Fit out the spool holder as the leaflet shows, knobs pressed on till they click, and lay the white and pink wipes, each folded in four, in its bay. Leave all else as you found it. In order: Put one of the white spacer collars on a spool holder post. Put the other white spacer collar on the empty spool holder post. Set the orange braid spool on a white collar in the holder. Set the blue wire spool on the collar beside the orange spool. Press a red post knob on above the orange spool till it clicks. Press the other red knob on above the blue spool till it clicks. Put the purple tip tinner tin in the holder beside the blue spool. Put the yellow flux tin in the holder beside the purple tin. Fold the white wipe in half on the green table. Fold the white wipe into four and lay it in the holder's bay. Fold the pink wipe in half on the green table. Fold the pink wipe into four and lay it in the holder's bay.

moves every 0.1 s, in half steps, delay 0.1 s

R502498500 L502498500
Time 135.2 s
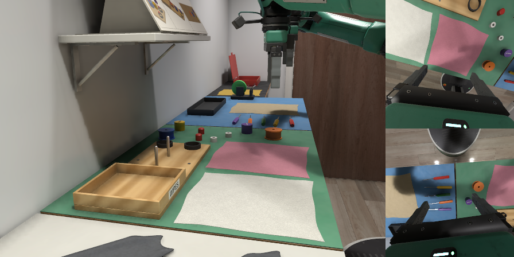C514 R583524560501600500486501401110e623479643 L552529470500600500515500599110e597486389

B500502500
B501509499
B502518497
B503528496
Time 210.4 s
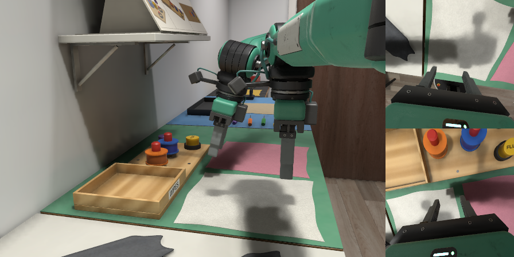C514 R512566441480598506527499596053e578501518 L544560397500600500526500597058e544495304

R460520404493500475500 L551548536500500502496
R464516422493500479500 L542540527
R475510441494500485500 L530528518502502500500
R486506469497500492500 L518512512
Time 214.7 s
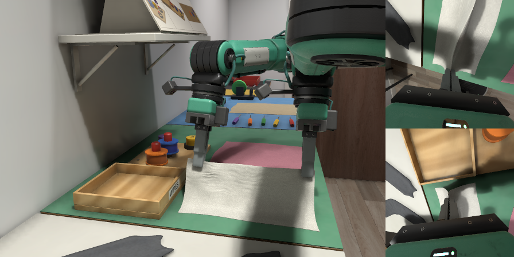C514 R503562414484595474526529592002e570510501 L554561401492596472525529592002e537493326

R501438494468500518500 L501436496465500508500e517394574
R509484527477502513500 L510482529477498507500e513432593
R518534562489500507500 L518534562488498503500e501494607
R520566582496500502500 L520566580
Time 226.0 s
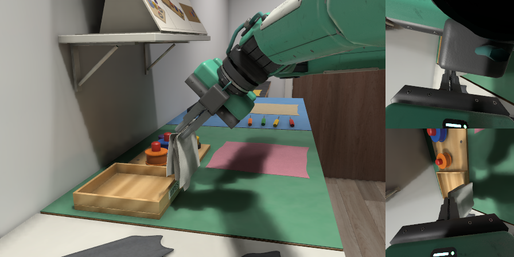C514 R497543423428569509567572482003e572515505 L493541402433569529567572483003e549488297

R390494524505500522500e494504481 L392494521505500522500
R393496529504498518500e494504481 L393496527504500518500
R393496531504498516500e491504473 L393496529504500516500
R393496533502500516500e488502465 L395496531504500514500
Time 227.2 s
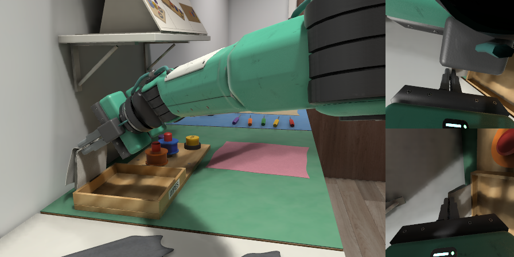C514 R453553432415552511551585487003e568520490 L450552412421552532551585487003e539502316

R578534480492500469500 L578532482492500471500e506476485
R569538485491500463500 L568536484492500465500
R559540487489500463500 L559538487489500463500
R553542487489500463500 L553540487489500461500
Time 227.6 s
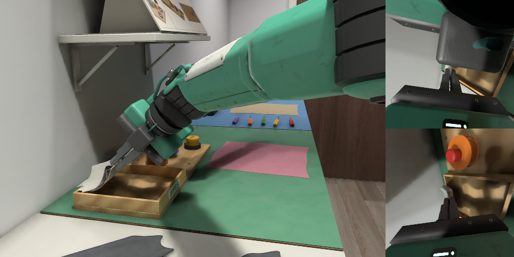C514 R469561429429570508568571482003e569521495 L466560408434570528568571482003e541498311

R545542490489500461500 L545542490489500461500
R539542491491500463500 L539542491491500463500
R533538492492500471500 L534538494492500471500
R526528495493500477500 L526526497493500479500
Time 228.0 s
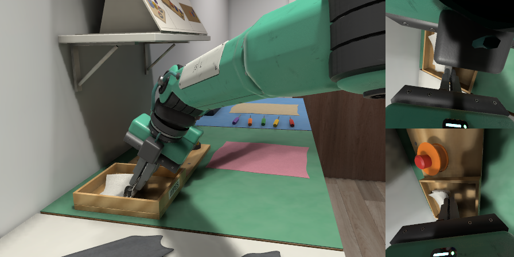C514 R478571426451587502585548478003e569524494 L474569405456587523585549478003e540497312

R514512500 L516512498496500486500
R506500501500500496500
hold
hold
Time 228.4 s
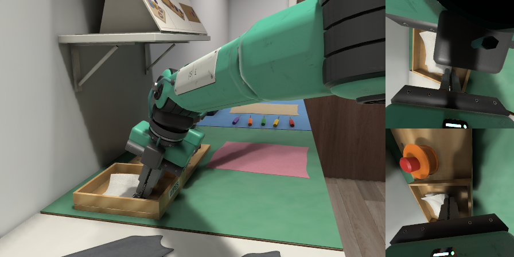C514 R481573426458591500588541477003e569526492 L477572405463591521588541477003e540498313

hold
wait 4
R502496504500500500515 L502496502498500500515
hold
hold
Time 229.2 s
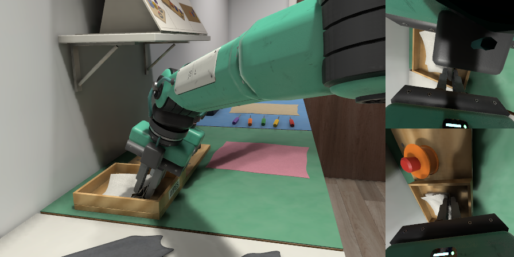C514 R481573426458591500588541477017e569526492 L477572405463591520588541477018e540498314

R506494499 L504494500
R516476500 L514476496e503488494
R527456507500498500500 L526456497500498500500e507472489
R540446531502492500500 L546448511502492498500
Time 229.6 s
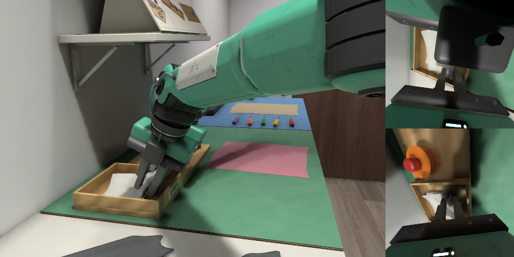C514 R482570426458591500588541477018e569525493 L478569404463591520588541477018e540497313

R551452558504486498500 L562454529501486496500
R552464580503480496500 L568466544501480494500
R551474590505476493500 L573476553501476492500
R548482593507472491500 L580486557503470490500
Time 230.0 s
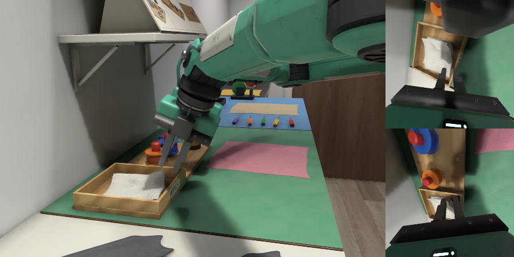C514 R492561439460592498591539489018e574521508 L491560411464592517592538488018e540491314

R543486589507466491500 L587490556503466490500e488482554
R536492580509460491500 L593494551503460488500e489482560
R531496575511458489500 L595496549504456487500e489490562
R529500569511456489500 L596502547504454485500e489496562
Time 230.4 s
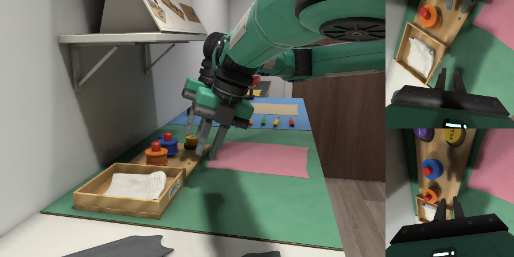C514 R501559457468594494593533516018e583520525 L510559422468594510594530515018e538487325

R526502565509456489503 L596504545504454485503e491498562
R525506559511456489500 L597506549504454485500e492504567
R525508553511456489505 L593508553504454485505e493512573
R526512545509458491500 L587514556504456485500e495516577
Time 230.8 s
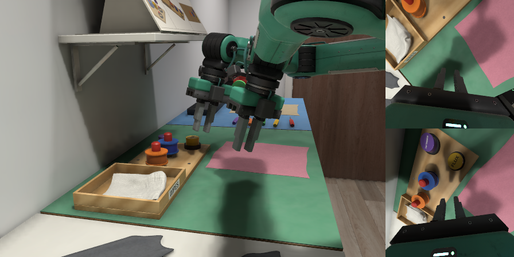C514 R506560471478597492585523548026e590518533 L531560433476597503586520547027e536486338

R529516539509458491508 L584516560504458485508e500514581
R532518530511460491500 L581518567504460487500
R531518524511462491508 L579520569504460487507
R531520522509462491500 L577522571504460487500
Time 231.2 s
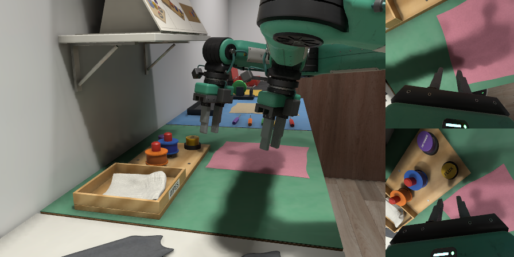C514 R512564479488599493567513573042e594517537 L548564447485599499568511572041e536488356

R531520522509462491508 L575522571504462487508
R531522522509462491500 L575522571504462487500e518526582
R529520521509464491504 L573520568505462489505
R524516517507470493500 L561516557503468492500
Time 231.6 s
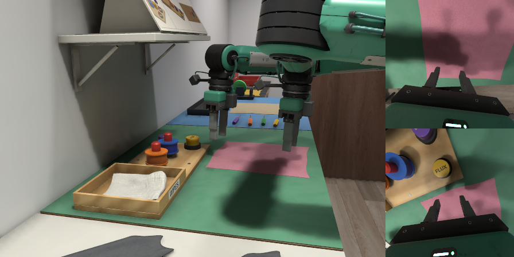C514 R518569485496600497544504590054e596518540 L564569463495600499545503589055e539494374

R520510512505478495500 L545512541503478494500
R511506505504488498500 L525504519503488496500
R504500500 L509500505
hold
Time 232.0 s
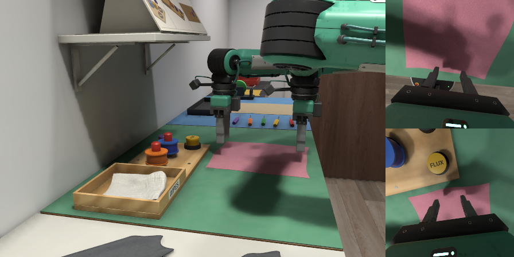C514 R522571487500600500531500595054e598518541 L572571470499600500532501595054e542498384

hold
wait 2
R501498496 L500498496
hold
R501498496 L501498496
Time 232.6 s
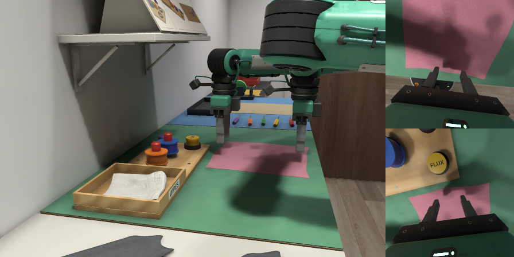C514 R522571487500600500532500595054e598518541 L572571470499600500532500595054e542499384

hold
hold
hold
R501520496 L501520494
R501542496500502500500 L503540492500502500500
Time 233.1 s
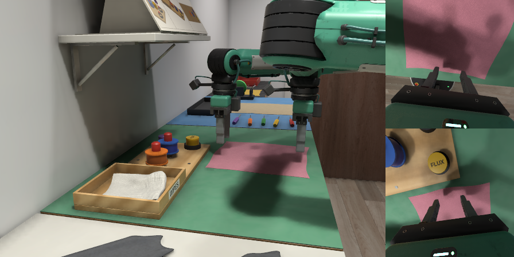C514 R521571487499600500532500595054e598518541 L572572470499600500532500595054e542498384

R500550498 L503546494
R500542498500500500460 L501538496500500500460
R502526498500500500460 L502520498500500500460
R502512498500500500460 L501514496500500500490
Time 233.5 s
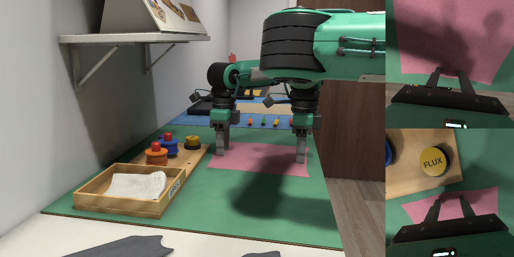C514 R522580487500600501532500595038e598522540 L572579469499600500533500595036e542503384

R500512498498500500490 L500516498500500500490
R500512498498500500495 L500516498500500500492
R500512498500500500495 L500516498500500500490
R502512500500500498494 L500516498500500500495
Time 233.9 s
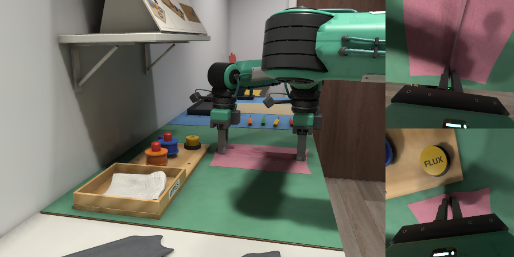C514 R521580486499600500532500595004e598523540 L573579469499600500533500595008e542504384

L500516498498500500495
hold
L501516496500500500500
hold
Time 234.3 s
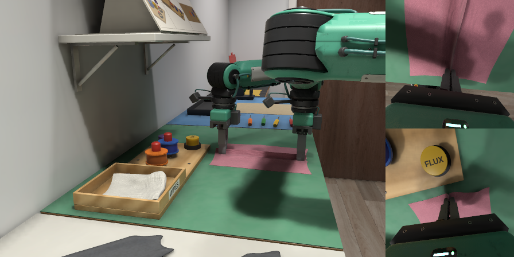C514 R521580486500600500532500595003e598523540 L573579469499600500533500595003e542504384

hold
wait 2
R503492506510498499500e500504498 L502494502508498497500e495496489
R505470507520496500500e483470490 L505472507517498494500
R505440505530496498495e474446485 L506442513527496493500
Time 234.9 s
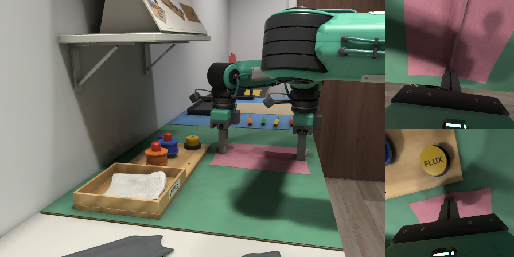C514 R522580487500600503532497595002e597523540 L573579470500600502532498595002e541503383

R507418507536494500500e469438480 L510422515533496492500
R507418509538492499500 L510418519535496490500
R505420509538492497500 L507418521537496489500
R503422508538494497500e472412469 L504420520537494489500
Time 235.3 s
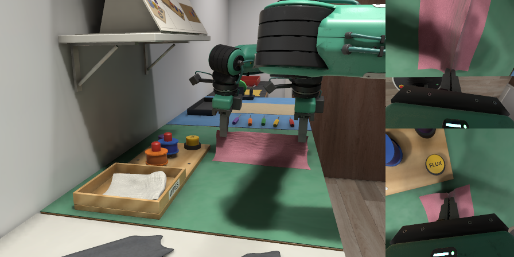C514 R522566489500596527527474593002e592511537 L574565473506597525529475592002e538501374

R502430500536494498500e471392459 L503432510533494490500
R494476468526496499500e463414442 L497478472523498493500
R486532435514498498500e450452423 L486532437513500494500
R478562418e446494420 L478564418
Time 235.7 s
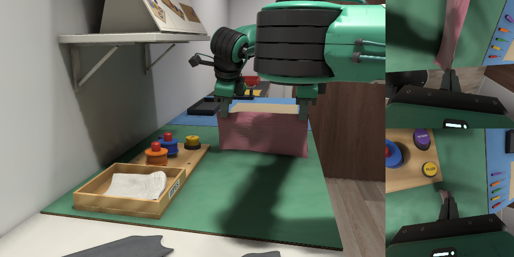C514 R522553488499587549523452585002e586492528 L574552474511588546523452585002e535503362

R478570416 L478572416
R480574418 L480574418e502540415
R480570420 L482570420e506534415
R484558432 L484558432
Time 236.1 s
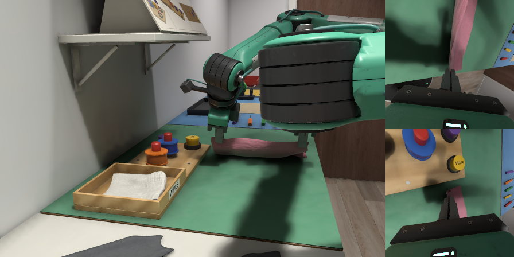C514 R517568470500586551522450584002e575495512 L569567457513587548522450584002e534512342

R490544449 L487546447
R495522474 L495524472
hold
hold
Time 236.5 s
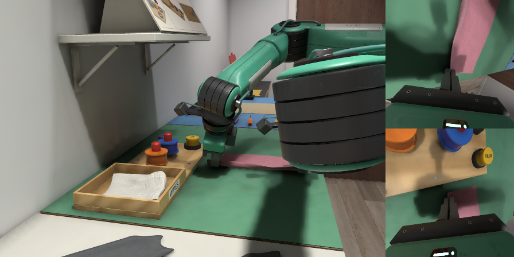C514 R514578459500586552522450584002e570502501 L566577445513586549522450583002e536517330

hold
hold
hold
L502500502
hold
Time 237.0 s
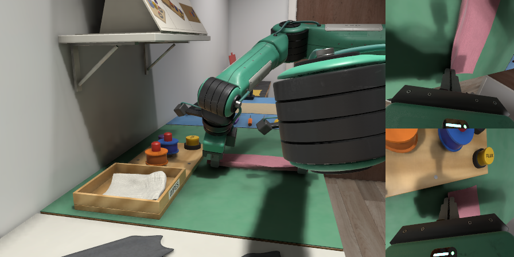C514 R514578459499586551522450584002e570502501 L566577445513587548522450584002e536517330

hold
hold
R502498500502500500522 L502498502500500502522
L502496502
hold
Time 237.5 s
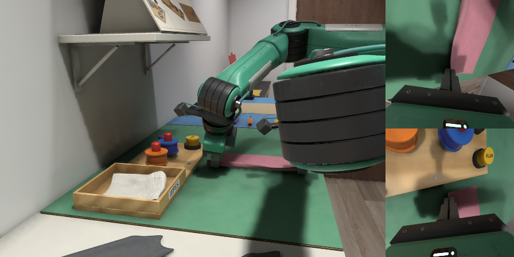C514 R514578459499586552522450584007e570502501 L566577446512587548523450584003e536517330

R501500492 L499498494
R498484484498500500500 L498482484
R500464480496504502500 L495462474498504500500
R515452504491524507500 L486454467497524508500
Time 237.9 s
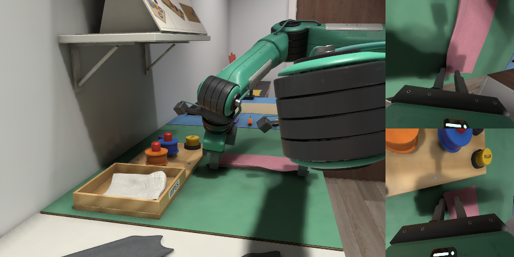C514 R514576458500586552522450584024e570501500 L566575445512587548523450584024e536516329

R530456533485546512500 L478460466494544517500
R537472556480560515500 L472474471493556521500e501462492
R542486563478564515500 L471488477491560521500
R548492563477566513500 L470496484491562523500
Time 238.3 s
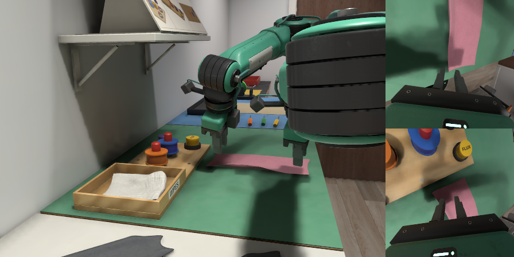C514 R519568463506591542550461577024e574498511 L561567438516590541550457575024e536508324

R549492554477566513500 L467496490491562523500
R552494542478566515500 L464496500491562523500
R556496529478566515500 L461498509491562523500e493484541
R559498521478566515500 L458500519491564523500e493484555
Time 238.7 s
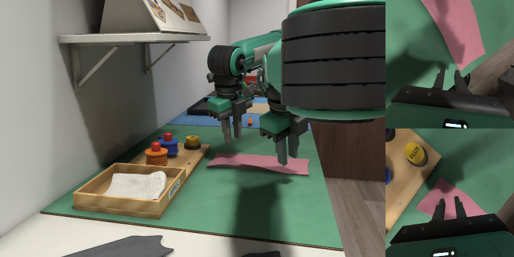C514 R529567475511597521585480548024e587501531 L554567435516595528585472546024e536505328

R558500513480564515517 L455500528493562525517e495486557
R555504501477564513500e567518554 L458504539493562525500e494490569
R549506492477564513535 L463506547493560523528e498492579
R536504483483552512500 L474504552492548519500
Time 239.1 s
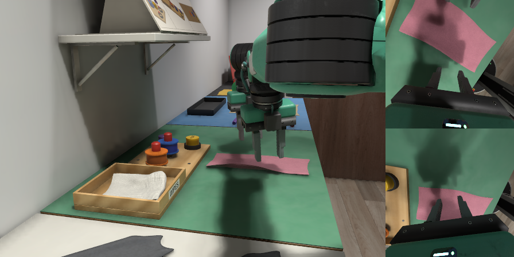C514 R541568478505600500600495504041e602505546 L544568442509598515600490502041e534502341

R526510479487538508500 L485510544496536515500
R510504483492520503500 L493504527499520508500
hold
R501498496500500500500
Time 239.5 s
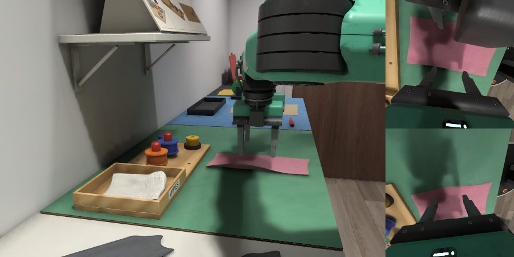C514 R546569475497599490597500475064e609507551 L540569451503599510597500474064e534501353

hold
hold
hold
hold
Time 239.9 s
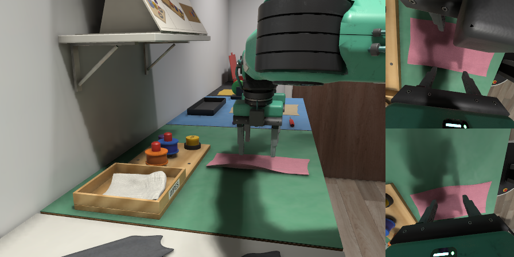C514 R546569475497599490597500475064e609507551 L540569451502599510597500474064e534501353

L501498496
hold
hold
hold
R500514498500502500500 L503514506500502500500
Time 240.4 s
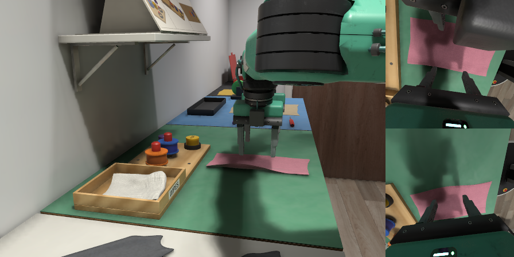C514 R546569475497599490597500475064e609507551 L540569451502599510597500474064e534501353

R500530500500506500500 L503530512500504500500
R500544500500506500500 L503542512500506500500
R500548500500504500500 L505546509
R500542498 L504538503500502500500
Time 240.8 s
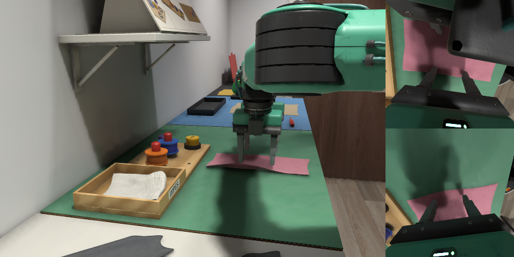C514 R546577475497599490596500472064e609510551 L540576453503599510596500471064e535504356

R500532496500502502460 L502528500500502500460
R502520498502500500490 L502520498500500500490
R500522500502500500490 L500520498500500500490
R496522502500500502490 L498520498500500500490
